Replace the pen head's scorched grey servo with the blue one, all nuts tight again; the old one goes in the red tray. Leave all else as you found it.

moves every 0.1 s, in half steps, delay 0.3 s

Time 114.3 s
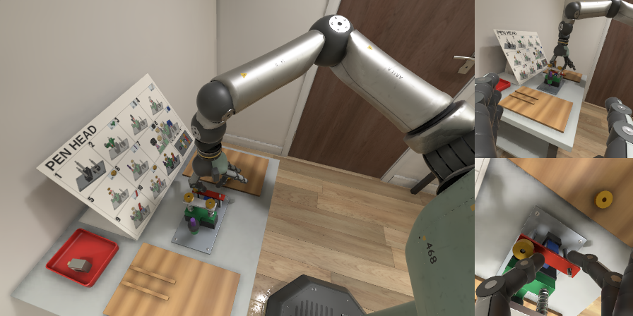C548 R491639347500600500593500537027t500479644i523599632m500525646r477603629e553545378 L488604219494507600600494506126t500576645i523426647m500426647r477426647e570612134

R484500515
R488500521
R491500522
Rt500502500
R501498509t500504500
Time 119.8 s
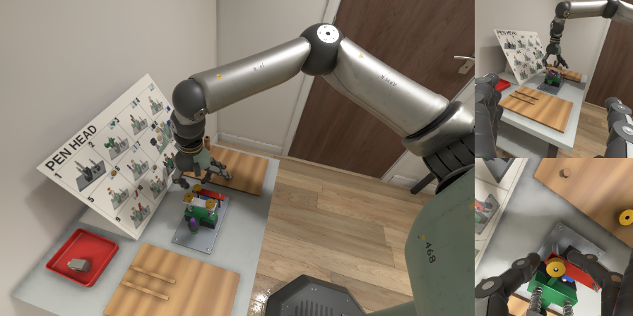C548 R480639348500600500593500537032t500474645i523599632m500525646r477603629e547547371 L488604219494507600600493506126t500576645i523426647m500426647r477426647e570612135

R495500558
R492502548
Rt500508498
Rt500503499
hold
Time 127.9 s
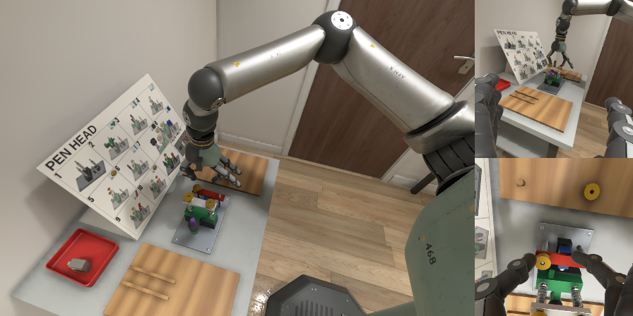C548 R490635355500600499600500501042t500469645i523602630m500529646r477603629e557543380 L488604219494507600600494506126t500576645i523426647m500426647r477426647e570612134

R549528544502468501500
R540536541502476501500
R525538531
R514534520501498498500e502512507
R507520511e496502499
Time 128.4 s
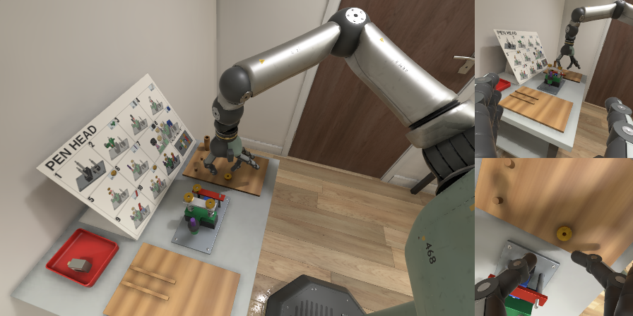C548 R503642367499600500595501532042t500469645i523602630m500529646r477603629e568545392 L488604219494507600600494506126t500576645i523426647m500426647r477426647e570612134

R503506503500500500500
hold
hold
R503510499t500501500
R503520499t500505500m500496500
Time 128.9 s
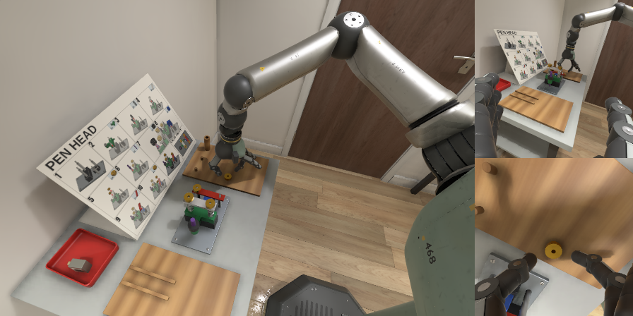C548 R505647370500600500594500533042t500469645i523602630m500529646r477603629e569546393 L488604219494507600600494506126t500576645i523426647m500426647r477426647e570612134

R503524499
R502520501500500500500t500505500
R502512501t500505500m500496500
R503508499t500504500e494514500
R503502499500500500500t500504500m500496500e496512500
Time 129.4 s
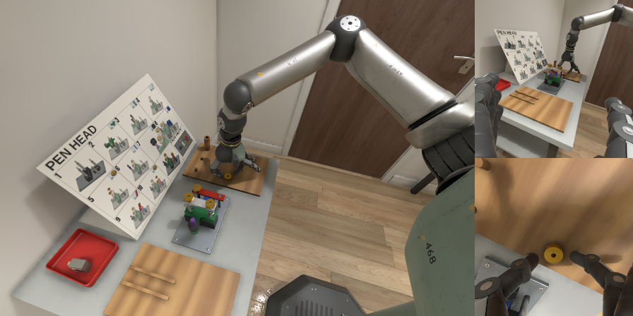C548 R505652370500600500594500533035t500473645i523602630m500526646r477603629e568549393 L488604219494507600600494506126t500576645i523426647m500426647r477426647e570612134

R502500501t500504500m500496500
Rt500504500
Rt500504500m500496500
Rt500504500
Rt500502500m500496500
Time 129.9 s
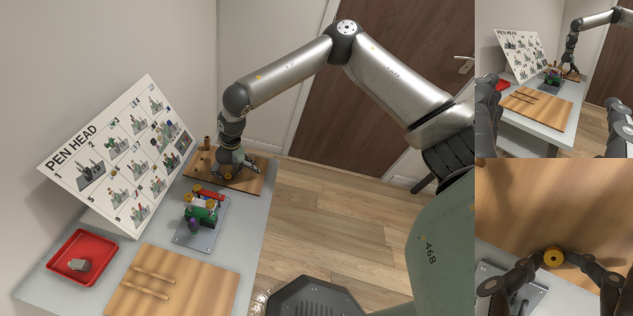C548 R505653370500600500594500533024t500479645i523602630m500521646r477603629e567550393 L488604219494507600600494506126t500576645i523426647m500426647r477426647e570612134

Rt500502499m500497499
R502496501t500507497i500498501m500490496r500496503
R503480499t500511495i500495504m500483493r500494505
R501460496t500512495i500492506m500482493r500494505
R500440489i500494505r500494505
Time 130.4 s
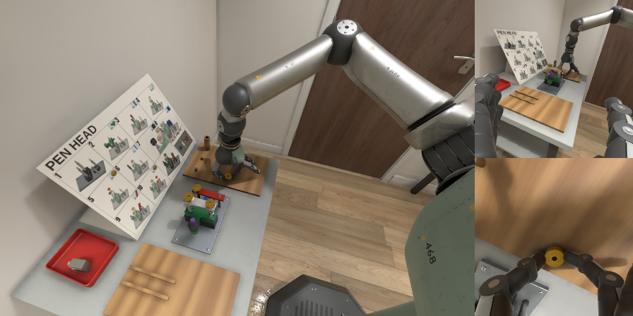C548 R505653370500600500594500533020t500481645i523601631m500519646r477602629e567550393 L488604219494507600600494506126t500576645i523426647m500426647r477426647e570612134

R499430480t500511496i500496503r500494505
R495434457r500493505
R491446434i500499501r500493504
R489462423r500493504
R490478426r500493504
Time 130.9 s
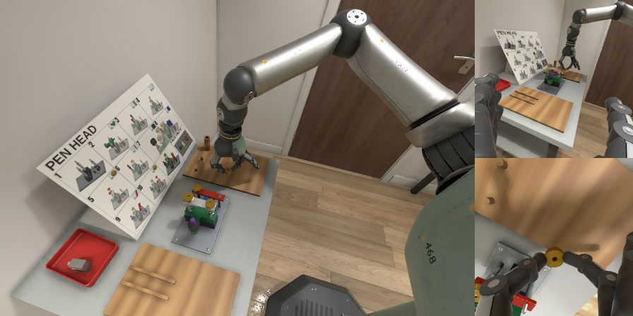C548 R504638365500600500594500533018t500482644i523591639m500518645r477593637e568543391 L488604219494507600600494506126t500576645i523426647m500426647r477426647e570612134

R492492437i500499500r500493504
R493502450r500493504e472496472
R493508461r500493503e475498476
R494510472
R497506486
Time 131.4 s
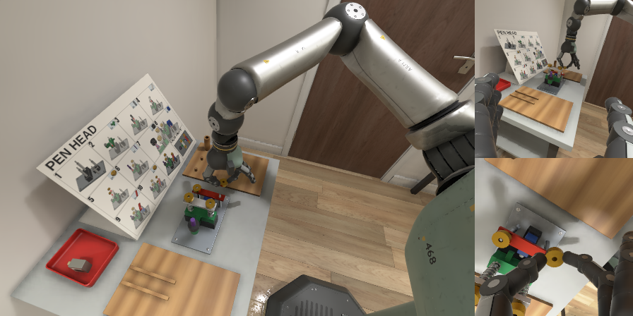C548 R500633347500600500594500533018t500482644i523586642m500518645r477582643e560540383 L488604219494507600600494506126t500576645i523426647m500426647r477426647e570612134

hold
hold
hold
hold
R499500502
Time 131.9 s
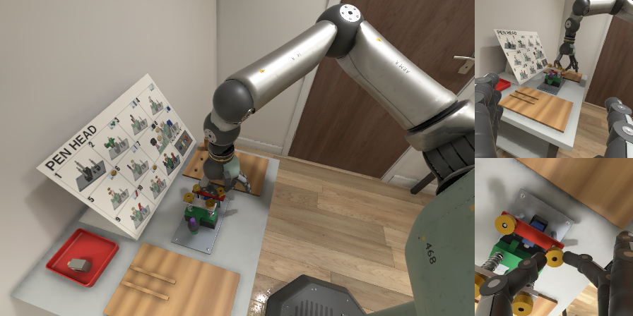C548 R499635343500600500595500533018t500482644i523584643m500518645r477577645e558541381 L488604219494507600600494506126t500576645i523426647m500426647r477426647e570612134

R499502502
R501504503
R504506501
R504506501
R502506501500502500500
R502506501500506500500
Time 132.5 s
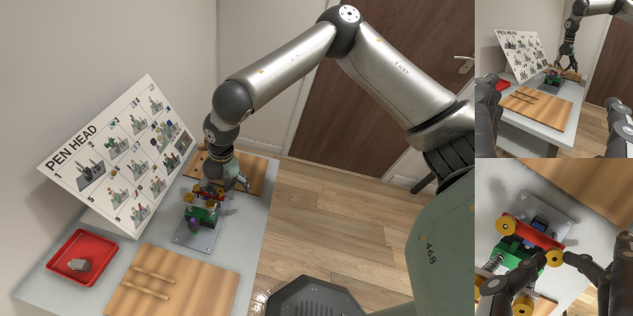C548 R499636343500600500594500533018t500482644i523584643m500518645r477577645e557541381 L488604219494507600600494506126t500576645i523426647m500426647r477426647e570612134

R502508501499510502500
R502506501499510502500
R504504501500510500500
R504502501500510500500
R504502501500506500500
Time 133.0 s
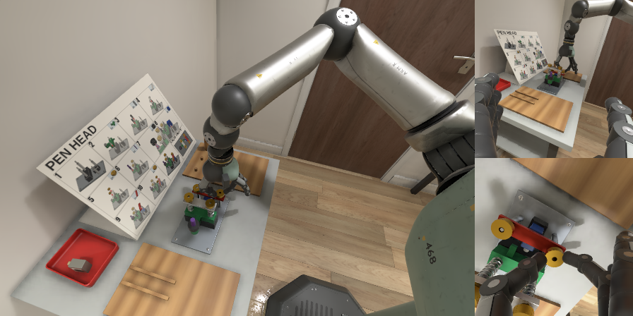C548 R499638343500600500596500528018t500482644i523584643m500518645r477577645e557543381 L488604219494507600600494506126t500576645i523426647m500426647r477426647e570612134

hold
hold
R502502501500506500500t500506498i500503498m500491497
R502502501500512500500t500501500i500501500m500499500
R504502501500514500500t500499500m500501500
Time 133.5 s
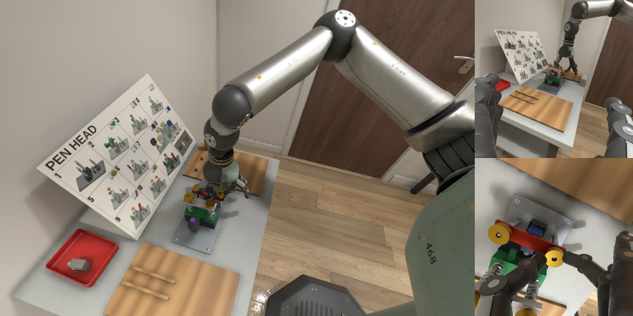C548 R499639343500600500597500522018t500482644i523584643m500518645r477577645e557543381 L488604219494507600600494506126t500576645i523426647m500426647r477426647e570612134

R504502501500514500500t500499500
R504502501498514499500t500499500m500501500
R504500501498514499500t500498500m500501500r500502499
R509496504499508502500t500495500i500503498m500504500r500505498
R517494506t500495500
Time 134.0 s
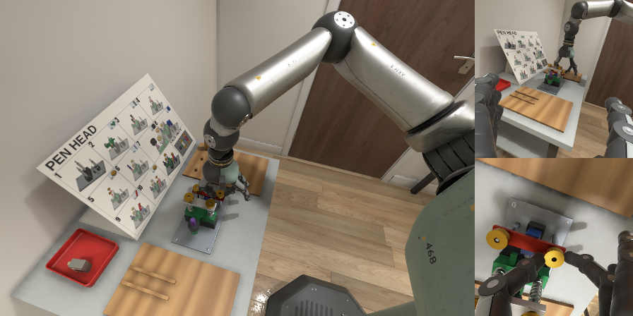C548 R499639343500600500599500510022t500480644i523584643m500520646r477577645e557544381 L488604219494507600600494506126t500576645i523426647m500426647r477426647e570612134

R524494516t500496499i500502499m500502500
R528498523i500500501
R527500525i500500501
R526498521t500506498i500501500
R525498512t500509498i500501500
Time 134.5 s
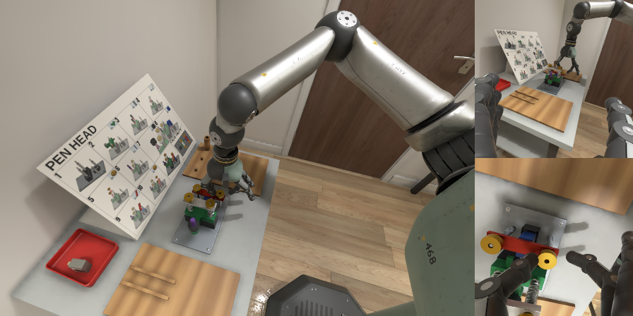C548 R502638345499600500600501507036t500469645i523587642m500523646r477582643e560544385 L488604218494507600600493506126t500576645i523426647m500426647r477426647e570612134

R523498502t500510498i500501500
R520498493t500510499
R516498485500500500500t500508499
R512500481t500504500i500502499r500501499
R508500479t500498501i500508494r500511494e491494490
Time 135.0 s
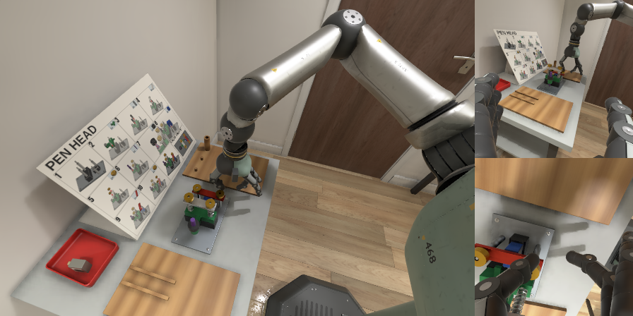C548 R508638348500600500600500507029t500476643i523587642m500523646r477582643e565545389 L488604219494507600600494506126t500576645i523426647m500426647r477426647e570612135

R502500477t500495501e487490484
R497498475t500494502e483496483
R491500477t500493502
R485500484t500492502
R482500491t500492502m500501500
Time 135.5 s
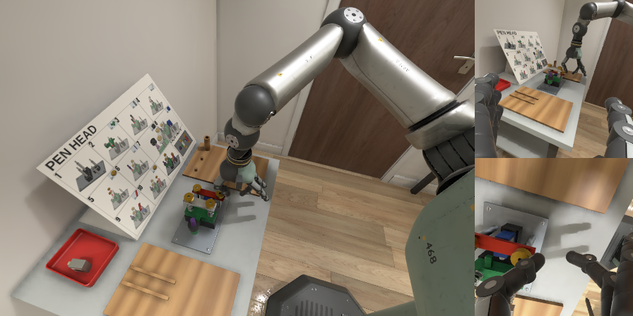C548 R509638342500600500600500506026t500480643i523590639m500523646r477592638e562543386 L488604219494507600600494506126t500576645i523426647m500426647r477426647e570612134

R481500499t500491502
R481500510t500491502
R485500518t500491502
R490500526
R496502533
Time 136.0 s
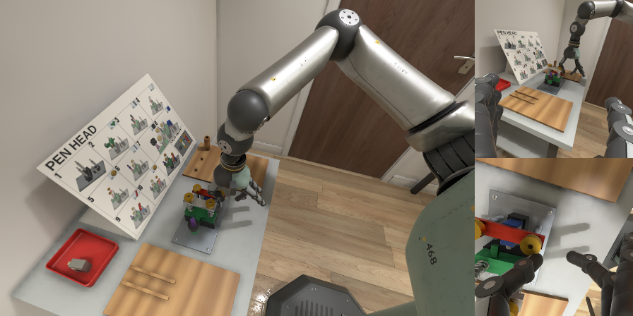C548 R505638339500600500600500507030t500476644i523590639m500524646r477593637e559544383 L488604218494507600600494506126t500576645i523426647m500426647r477426647e570612134

R504502534t500501500
R509500531t500504499
R516498525t500507498
R520498520t500509498
R523500513t500511498
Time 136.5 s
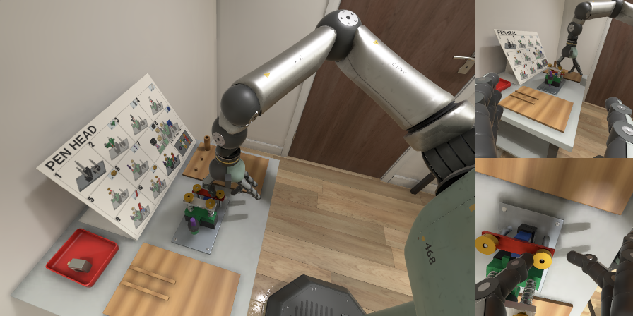C548 R503639345499600500600501507040t500466646i523590639m500524646r477593637e561544385 L488604219494507600600494506126t500576645i523426647m500426647r477426647e570612135

R524500505t500511498
R523498496t500511498
R518498487t500509498
R512498481
R509500478t500499500i500508494r500504496
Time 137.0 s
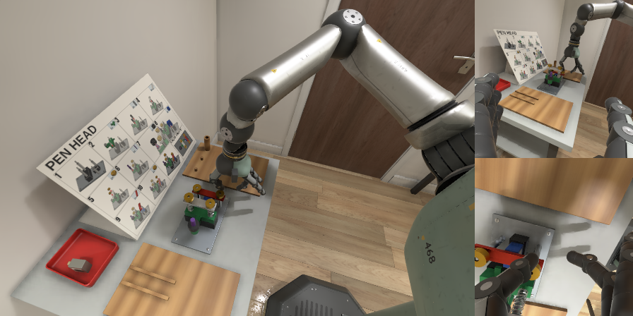C548 R508639348500600500600500506031t500475644i523590639m500524646r477593637e565544389 L488604219494507600600494506126t500576645i523426647m500426647r477426647e570612135

R503500475t500496501r500505496
R498500478t500494502r500505496
R491500479t500493502i500505496
R485500484t500492502
R482500491t500491502
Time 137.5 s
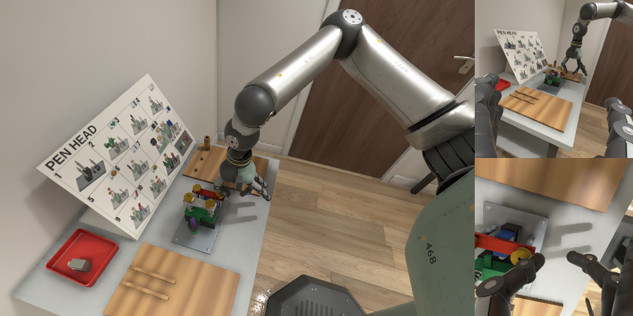C548 R509639342500600500600500506026t500480643i523596635m500524646r477597634e562544387 L488604219494507600600494506126t500576645i523426647m500426647r477426647e570612134

R481500499t500490502e487494484
R481500510t500490502i500501499
R483500517t500491502
R490500526
R497500531
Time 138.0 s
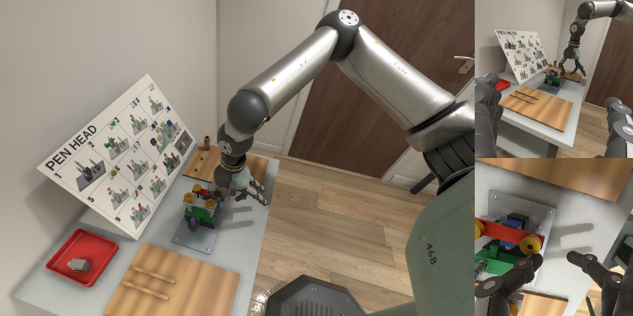C548 R505639339500600500600500507031t500475645i523598633m500524646r477598633e559543383 L488604218494507600600494506126t500576645i523426647m500426647r477426647e570612134

R502500522
Rt500504500
Rt500506499
Rt500508499
R504498506t500509498
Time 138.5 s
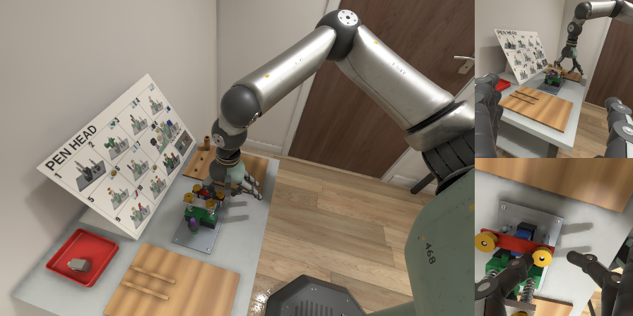C548 R503639343499600500600501507040t500466646i523597634m500524646r477598633e560544384 L488604219494507600600494506126t500576645i523426647m500426647r477426647e570612135

R507500515t500511498
R510500523t500512498
R517500523t500513497
R522500521t500514497
R524500516t500514496
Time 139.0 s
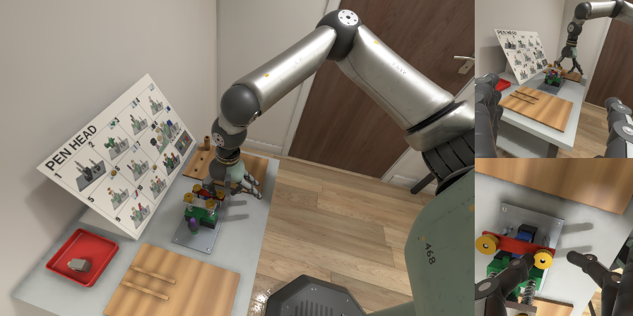C548 R502639345499600500600501507038t500467646i523597634m500524646r477598633e561544385 L488604219494507600600493506126t500576645i523426647m500426647r477426647e570612135

R524500505t500514496
R520498497
R517498494
R514500490t500496502i500504497m500500501r500502498
R512500485t500493503r500503497
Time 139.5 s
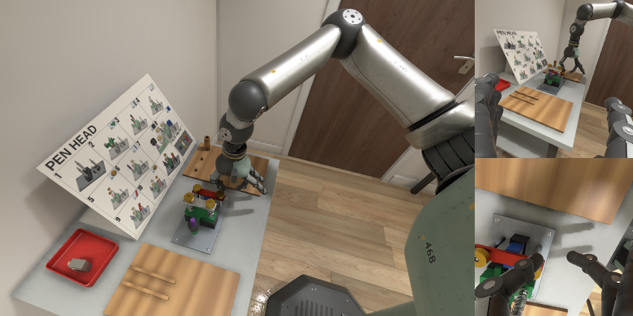C548 R507639347499600500600501506025t500481643i523597634m500524646r477598633e564544388 L488604219494507600600494506126t500576645i523426647m500426647r477426647e570612135

R508500479t500492503r500504497
R502498477i500503497
R496498477t500493501
R491500477t500492502i500502498
R486500482
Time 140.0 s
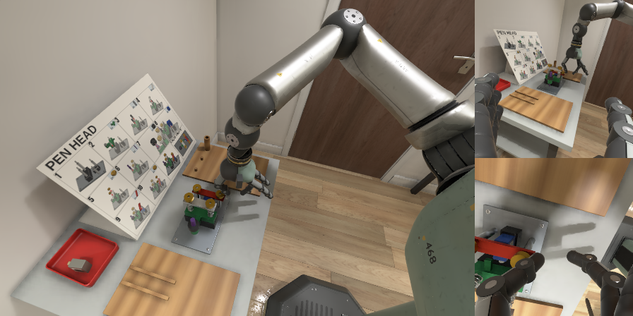C548 R509639343500600500600500506027t500479644i523600631m500524647r477602629e563544387 L488604219494507600600494506126t500576645i523426647m500426647r477426647e570612134

R483500489t500491502
R482500497t500490502
R483500504
R485500511t500491501
R488500519
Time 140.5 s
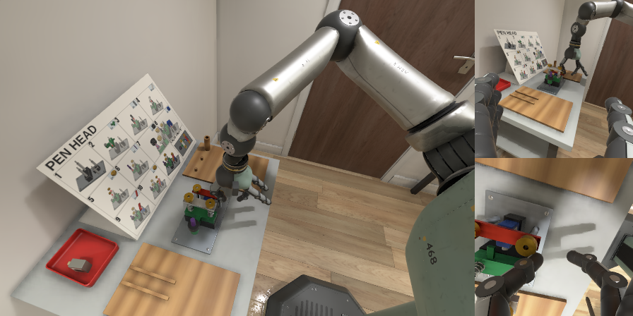C548 R506639339500600500600500507030t500476645i523602630m500524647r477602630e559544384 L488604218494507600600494506126t500576645i523426647m500426647r477426647e570612134

R493500525t500496500
R498500527t500500499
R502500529t500503500
R508500529t500505500
R514500525t500507499
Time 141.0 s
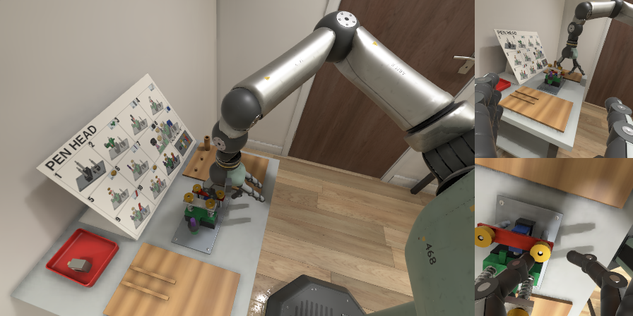C548 R503639342500600500600500507040t500466646i523602630m500524647r477602630e559544384 L488604219494507600600494506126t500576645i523426647m500426647r477426647e570612134

R518500520t500509499e512494509
R520498514t500511498
R521498508t500512498
R522500500t500511498
R520498493t500510498
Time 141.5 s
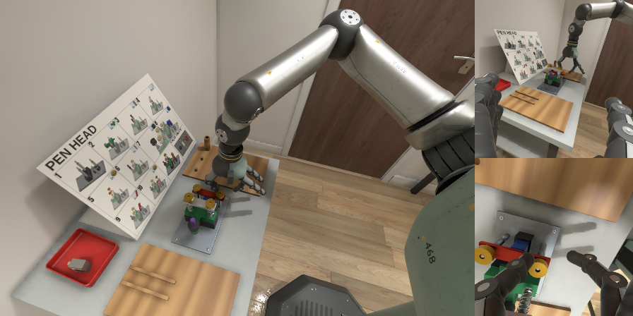C548 R505639348499600500600501506038t500468646i523602630m500524647r477602630e563544387 L488604219494507600600494506126t500576645i523426647m500426647r477426647e570611135

R516498485
R512500481
R506500479t500498501m500501500
R501498479t500495501
R498498478t500493502
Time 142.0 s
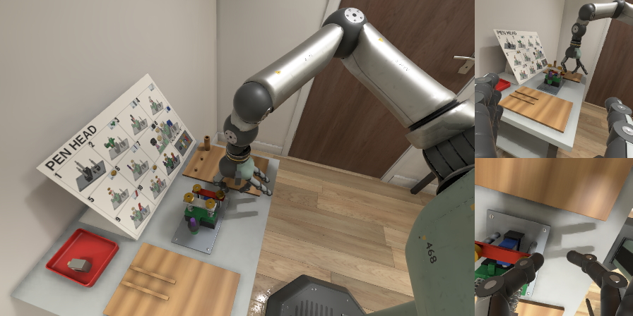C548 R509639345499600500600501506027t500479644i523602630m500524647r477602630e564544388 L488604219494507600600494506126t500576645i523426647m500426647r477426647e570611134

R493500480t500492502
R487500484t500492502
R483500489t500491502
R482500497t500490502
R483500504t500490502
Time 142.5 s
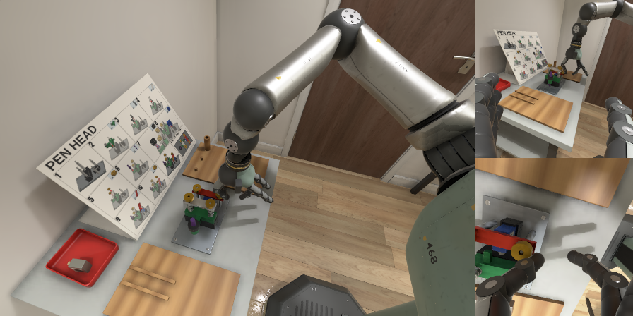C548 R508639340500600500600500506028t500479644i523602630m500525647r477602630e561544385 L488604219494507600600494506126t500576645i523426647m500426647r477426647e570611134

R485500511t500491501
R488500519
R493500525
R499500525t500499500
R502500518t500502500
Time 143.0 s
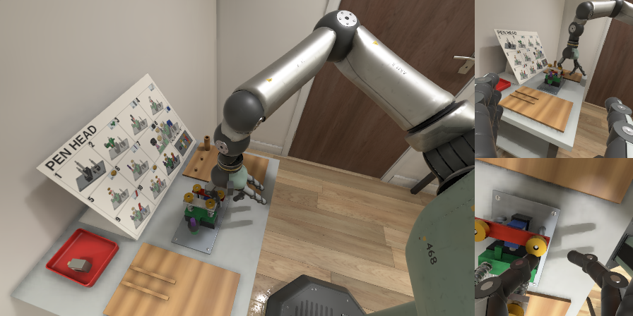C548 R503639340500600500600500507038t500469646i523602630m500525647r477602630e558544383 L488604218494507600600494506126t500576645i523426647m500426647r477426647e570611134

Rt500505500
R504500506t500507499
Rt500508499
R506500507t500509499
R507500515t500510498
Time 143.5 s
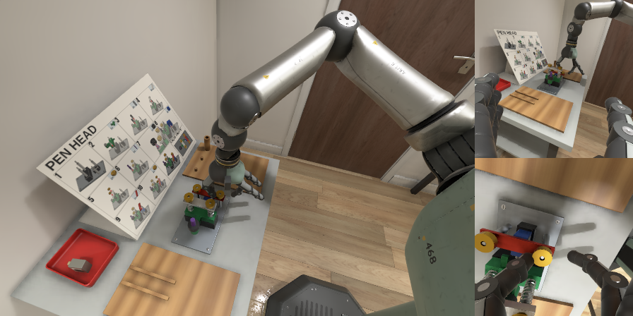C548 R502639343499600500600501507040t500466646i523602630m500525647r477602630e559544384 L488604219494507600600494506126t500576645i523426647m500426647r477426647e570611134

R510500523t500511498
R516500525t500512498
R522500521t500513498
R524500516t500514497
R525498507
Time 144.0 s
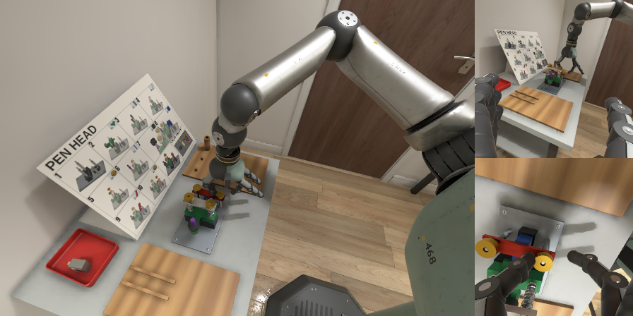C548 R503639346499600500600501506039t500468646i523602630m500525647r477602630e561544386 L488604219494507600600493506126t500576645i523426647m500426647r477426647e570611135

R522498498t500510497
R518498492
R515500489t500497501
R510500485t500493502
R507500481
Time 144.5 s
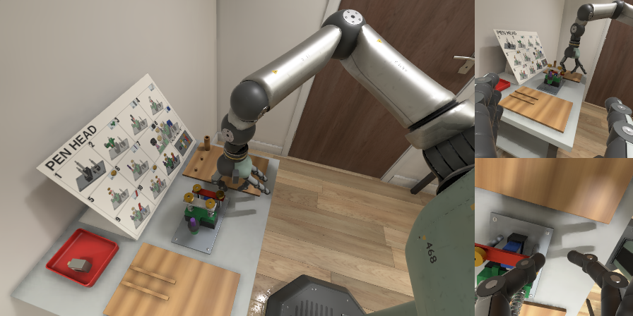C548 R508639347499600500600501506025t500481643i523602630m500525647r477602630e564545389 L488604219494507600600494506126t500576645i523426647m500426647r477426647e570611135

R502498477t500493502e488494487
R496500477t500493502e485494484
R491500479t500492502
R486500482t500491502
R483500489t500490502
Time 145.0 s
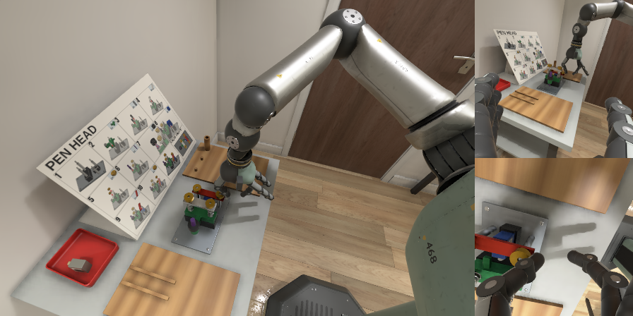C548 R509639342500600500600500506028t500479644i523602630m500525647r477602630e562544386 L488604219494507600600494506126t500576645i523426647m500426647r477426647e570612134

R482500497
R481500506t500490501
R484500513
R488500519
R493500523
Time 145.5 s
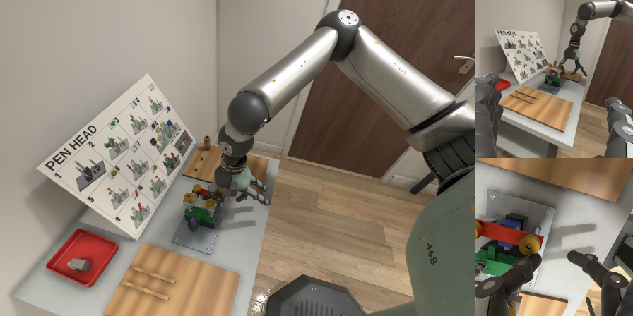C548 R505639339500600500600500507034t500473645i523602630m500525647r477602630e559544383 L488604218494507600600494506126t500576645i523426647m500426647r477426647e570612134

R498500527t500499500
R502500539t500502500
R501500548t500505500
R484498530t500507500
R467498498t500506499r500500499
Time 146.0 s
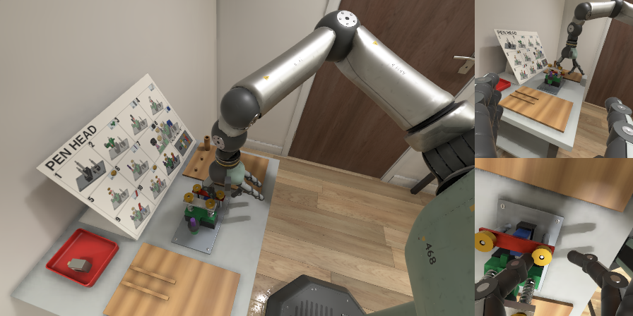C548 R502639344500600500600500507042t500465646i523602630m500525647r477602630e560544385 L488604219494507600600494506126t500576645i523426647m500426647r477426647e570612134

R476500461t500505499
R498500444r500501499
R525498467
R542498507e522496521
R532498544e532494529
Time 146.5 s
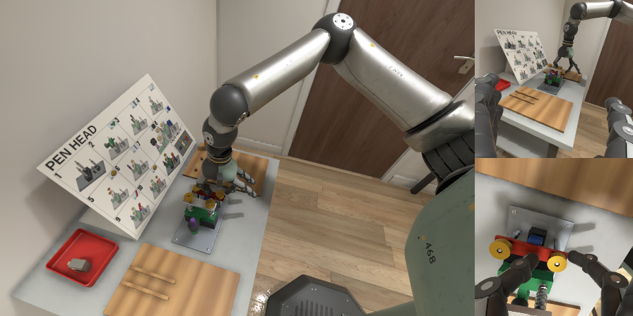C548 R498640341500600500600500506034t500473645i523602630m500525647r477602629e556545381 L488604219494507600600493506126t500576645i523426647m500426647r477426647e570612135

R510500559
R484502541t500508499
R467498502t500508499
R476498463t500503500
R498498444t500501500
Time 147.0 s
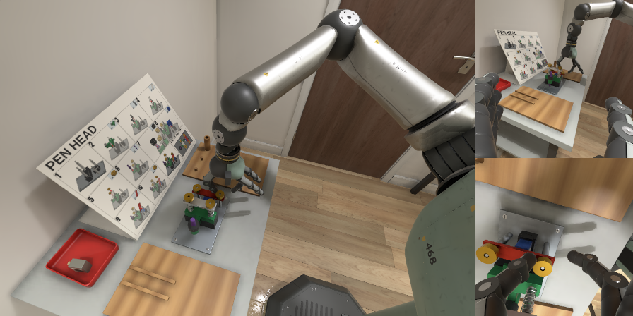C548 R501640348500600499600500506035t500472645i523602630m500525647r477603629e561544385 L488604219494507600600494506126t500576645i523426647m500426647r477426647e570612134

R525498467
R540498507t500499500
R531498544
R510500559
R488504543t500507499
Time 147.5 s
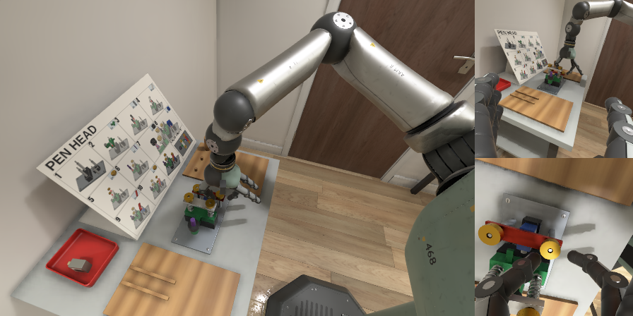C548 R502639341499600500600501507034t500473645i523602630m500525647r477603629e558544383 L488604218494506600600493506126t500576645i523426647m500426647r477426647e570612134

R473502503500496500500t500508499
R479500481500474500500t500503499
R495500474500452500500e483486477
R503500482502452501500e491486484
R506500489502466501500e492494488
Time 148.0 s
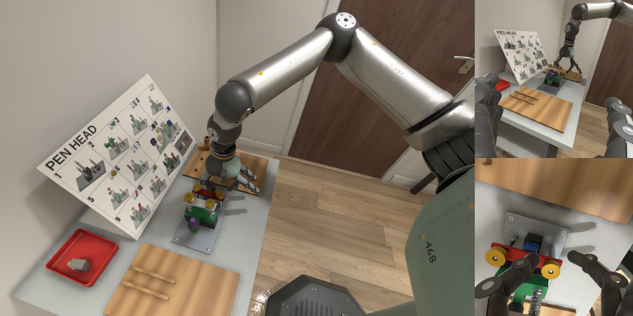C548 R499640346500600499599500515033t500474645i523602630m500525647r477603629e558545383 L488604219494507600600494506126t500576645i523426647m500426647r477426647e570612135

R503500497500484500500
R502498501
hold
hold
Rt500509501i500502498m500491500r500501499
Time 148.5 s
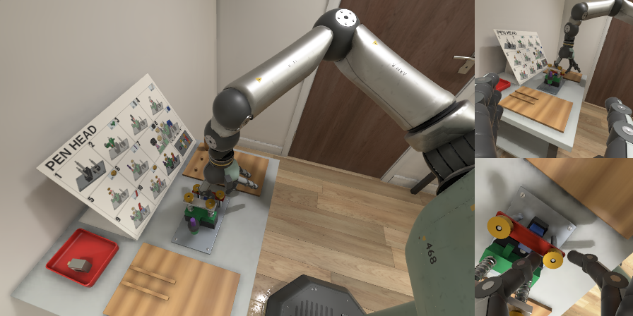C548 R499640343500600500592500540033t500474645i523602630m500525647r477603629e557543381 L488604219494507600600494506126t500576645i523426647m500426647r477426647e570612134

Rt500520496m500485496
Rt500522494i500501499m500485495
Rt500523491m500485495
Rt500525488m500485495
Rt500526485m500485494
Rt500526484
